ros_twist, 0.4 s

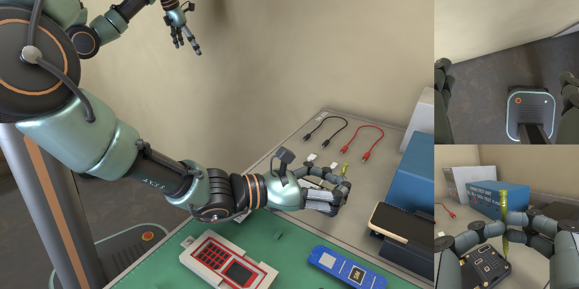R 334 -523 79, 91 -41 0, -41 -91 2, 0, tips 0 -10 130, 12 6 131, -12 6 131. L 439 242 161, 37 0 -93, 0 -100 0, 126, tips 0 75 145, 12 -74 147, -12 -74 147. Base. Camera -75 -741 398, 47 72 -51, 84 -55 0

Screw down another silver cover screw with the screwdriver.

right_twist: {linear: {x: -0.003, y: -0.001, z: 0.000}, angular: {x: -0.01, y: 0.00, z: -0.81}}
right_gripper: {position: 0.000}
right_thumb: {thumb_x: 0.000, thumb_y: 0.000, thumb_z: 0.000}
right_index: {index_x: 0.000, index_y: 0.000, index_z: 0.000}
right_middle: {middle_x: 0.000, middle_y: 0.000, middle_z: 0.000}
left_twist: {linear: {x: 0.000, y: 0.000, z: 0.000}, angular: {x: 0.00, y: 0.00, z: 0.00}}
left_gripper: {position: 0.126}
left_thumb: {thumb_x: 0.000, thumb_y: 0.000, thumb_z: 0.000}
left_index: {index_x: 0.000, index_y: 0.000, index_z: 0.000}
left_middle: {middle_x: 0.000, middle_y: 0.000, middle_z: 0.000}
cmd_vel: {linear: {x: 0.000, y: 0.000}, angular: {z: 0.000}}
